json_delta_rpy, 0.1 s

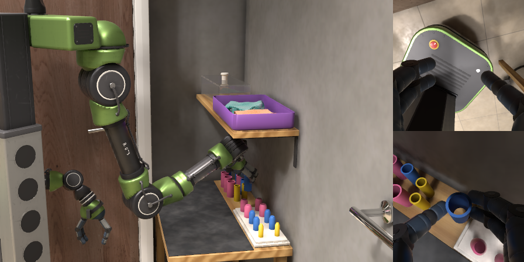R 639 -352 871, 70 -11 -70, -14 -99 2, 23, tips 0 -20 145, 12 19 146, -12 20 146. L 258 60 645, 0 0 -100, 45 -89 0, 56, tips 0 37 145, 12 -36 147, -12 -36 146. Base. Camera -873 -1267 1480, 77 59 -24, 61 -80 0

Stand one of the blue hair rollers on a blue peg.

{"right": {"position": {"x": -7.7, "y": -12.2, "z": 0.7}, "rotation": {"roll": -0.2, "pitch": -0.1, "yaw": -3.5}, "grip": 0.07}}
